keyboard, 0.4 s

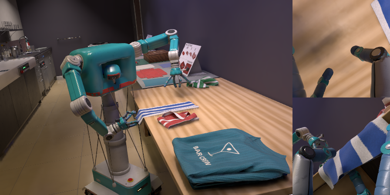R -121 570 1536, 90 -41 15, 40 91 7, 23, tips 0 -20 120, 92 0 112, 0 16 119, -94 0 111. L 171 474 1792, 3 98 -22, 35 -21 -91, 46, tips 0 30 123, 96 0 108, 0 -29 123, -96 0 108. Base. Camera 1357, -3 29 96, 99 11 0

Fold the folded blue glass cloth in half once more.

R> z14 thumb 0 -1 1 index 0 0 -1 middle 0 3 2 ring 2 0 2
